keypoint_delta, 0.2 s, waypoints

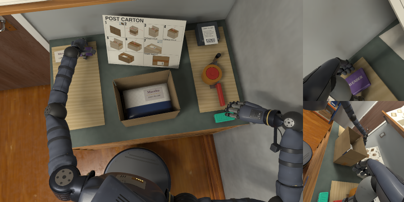R 372 921 147, -4 99 16, -95 -8 30, 78, tips 15 1 125, 21 93 125, 4 93 125, -13 94 122, -28 95 107. L -387 1210 588, 0 100 2, 6 2 -100, 73, tips 15 -3 124, 21 -91 125, 4 -91 125, -12 -92 122, -27 -93 108. Base. Camera 2034, 0 97 23, 100 0 0

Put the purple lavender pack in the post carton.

R500500501504501499494500500t500500500i500500500m500501500r500500500l500500500 L500502500499500519500500482t500487500i500513500m500512500r500511500l500514501 B500500500
